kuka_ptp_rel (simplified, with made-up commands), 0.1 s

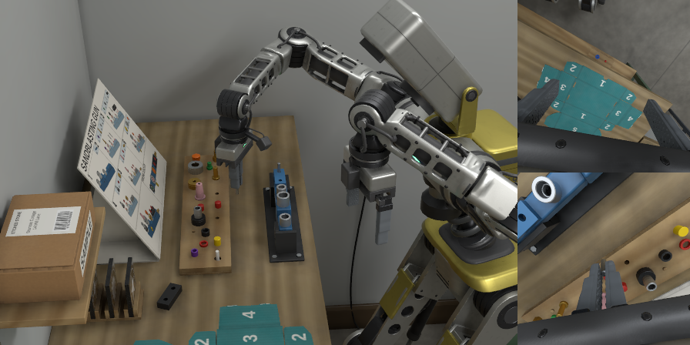R joints 117 57 -114 106 -77 85 -95, 428 -273 110, 0 0 -100, 64 77 0, 6. L joints 147 52 -107 95 128 -115 47, 350 270 355, 0 0 -100, 0 100 0, 110. Torso joints 375. Camera 891 1368 1244, -25 -80 -55, -95 32 -3

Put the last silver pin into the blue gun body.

R: PTP_REL {A1 2.64, A2 3.66, A3 -0.71, A4 5.47, A5 0.21, A6 1.27, A7 2.00}
R: GRIP(3.9)
L: PTP_REL {A1 -0.01, A2 0.06, A3 -0.01, A4 0.11, A5 -0.02, A6 0.05, A7 0.03}
